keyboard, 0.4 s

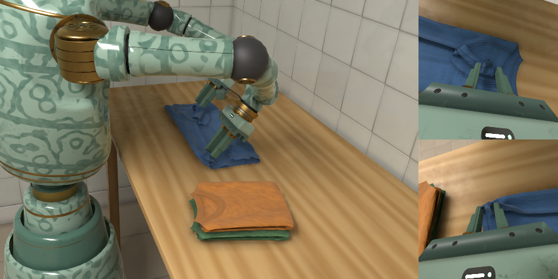R 49 587 1041, -57 79 -22, -36 0 93, 26. L 12 583 1360, -58 78 -25, -37 1 93, 34. Base. Camera 632, 3 47 88, 100 -7 0

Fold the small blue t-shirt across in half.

R> r16 i2 l5 L> d1 r15 s3 i2 l5 z4
